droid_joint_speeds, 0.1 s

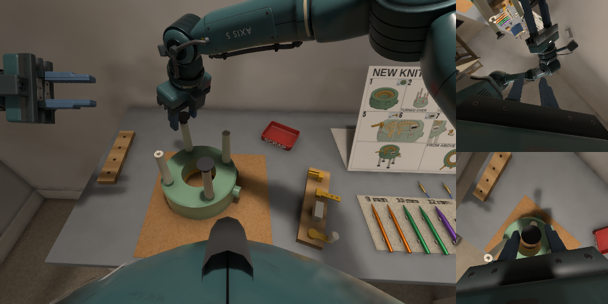R joints 109 -6 -120 68 -63 55 15, 525 108 198, 18 20 -96, 76 -64 1, 50. L joints 51 71 -53 91 -12 74 -135, 439 245 333, 0 -100 0, 71 -1 70, 30. Torso joints 410. Base. Head 0 49. Camera 107 0 552, 66 0 -75, 0 -100 0

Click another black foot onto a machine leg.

[0.21, 0.06, 0.15, 0.03, 0.10, 0.21, -0.03, 0.54, -0.01, 0.01, 0.00, 0.02, 0.01, -0.01, -0.01, 0.72, 0.001, 0.000, 0.000, 0.00, 0.00, 0.00]
